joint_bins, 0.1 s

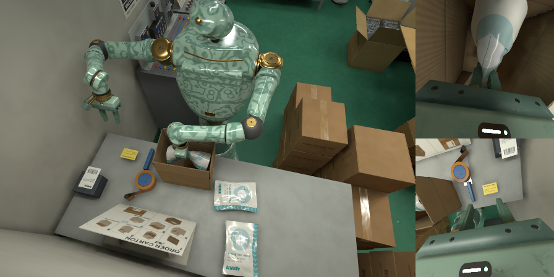R joints 61 86 -41 124 -130 114 -1, 377 -404 355, 26 0 -96, 0 -100 0, 50. L joints 89 0 -97 82 -127 106 143, 411 -55 211, -1 8 -100, 100 6 0, 12. Torso joints 450. Base. Camera 801 159 1148, -47 -13 -87, -23 97 -2

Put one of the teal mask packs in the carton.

128 128 128 128 129 127 128 116 120 126 124 122 124 121 129 15 128 128 128 128
